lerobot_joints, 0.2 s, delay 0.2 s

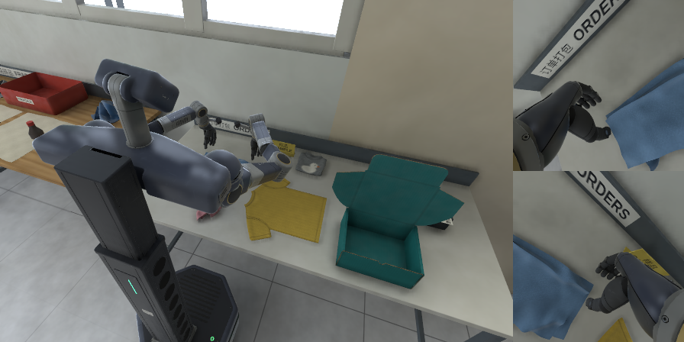R joints 19 72 -72 54 56 -78 30, 631 -131 61, -33 -1 -95, 94 3 -33, 55, tips 15 11 125, 21 82 125, 4 82 126, -12 83 121, -28 85 109. L joints 19 69 -66 55 51 -80 28, 629 136 59, -33 1 -94, -94 4 33, 55, tips 15 -12 125, 21 -82 126, 4 -82 126, -13 -83 121, -27 -84 109. Torso joints 545. Base. Camera -417 -473 923, 72 22 -66, 33 -94 4
{"right_j1.pos": 18.9, "right_j2.pos": 72.4, "right_j3.pos": -72.1, "right_j4.pos": 54.3, "right_j5.pos": 56.2, "right_j6.pos": -77.7, "right_j7.pos": 30.5, "right_grip.pos": 58, "right_thumb_x.pos": 14.9, "right_thumb_y.pos": 11.4, "right_thumb_z.pos": 124.8, "right_index_x.pos": 21.3, "right_index_y.pos": 82.0, "right_index_z.pos": 125.3, "right_middle_x.pos": 4.0, "right_middle_y.pos": 81.8, "right_middle_z.pos": 125.6, "right_ring_x.pos": -12.4, "right_ring_y.pos": 82.6, "right_ring_z.pos": 121.3, "right_little_x.pos": -27.7, "right_little_y.pos": 84.7, "right_little_z.pos": 109.0, "left_j1.pos": 18.7, "left_j2.pos": 69.3, "left_j3.pos": -66.1, "left_j4.pos": 54.8, "left_j5.pos": 51.0, "left_j6.pos": -80.1, "left_j7.pos": 28.1, "left_grip.pos": 57, "left_thumb_x.pos": 14.8, "left_thumb_y.pos": -11.9, "left_thumb_z.pos": 124.7, "left_index_x.pos": 21.1, "left_index_y.pos": -81.7, "left_index_z.pos": 125.5, "left_middle_x.pos": 3.8, "left_middle_y.pos": -81.9, "left_middle_z.pos": 125.7, "left_ring_x.pos": -12.9, "left_ring_y.pos": -82.6, "left_ring_z.pos": 121.4, "left_little_x.pos": -27.4, "left_little_y.pos": -84.4, "left_little_z.pos": 109.3, "t1.pos": 545.4, "forward.pos": 0.0, "left.pos": 0.0, "turn_left.pos": 0.0}

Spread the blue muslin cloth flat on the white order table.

{"right_j1.pos": 24.8, "right_j2.pos": 72.8, "right_j3.pos": -73.0, "right_j4.pos": 63.9, "right_j5.pos": 56.3, "right_j6.pos": -74.1, "right_j7.pos": 27.1, "right_grip.pos": 57, "right_thumb_x.pos": 15.0, "right_thumb_y.pos": 11.5, "right_thumb_z.pos": 124.9, "right_index_x.pos": 21.2, "right_index_y.pos": 82.0, "right_index_z.pos": 125.2, "right_middle_x.pos": 4.0, "right_middle_y.pos": 81.8, "right_middle_z.pos": 125.6, "right_ring_x.pos": -12.4, "right_ring_y.pos": 82.6, "right_ring_z.pos": 121.3, "right_little_x.pos": -27.7, "right_little_y.pos": 84.9, "right_little_z.pos": 108.7, "left_j1.pos": 23.6, "left_j2.pos": 68.8, "left_j3.pos": -65.4, "left_j4.pos": 63.3, "left_j5.pos": 50.7, "left_j6.pos": -77.4, "left_j7.pos": 22.7, "left_grip.pos": 57, "left_thumb_x.pos": 14.5, "left_thumb_y.pos": -11.6, "left_thumb_z.pos": 124.9, "left_index_x.pos": 21.1, "left_index_y.pos": -81.4, "left_index_z.pos": 125.4, "left_middle_x.pos": 3.8, "left_middle_y.pos": -81.9, "left_middle_z.pos": 125.7, "left_ring_x.pos": -12.8, "left_ring_y.pos": -82.7, "left_ring_z.pos": 121.3, "left_little_x.pos": -27.3, "left_little_y.pos": -84.4, "left_little_z.pos": 109.3, "t1.pos": 545.4, "forward.pos": -0.2, "left.pos": 0.0, "turn_left.pos": 0.0}
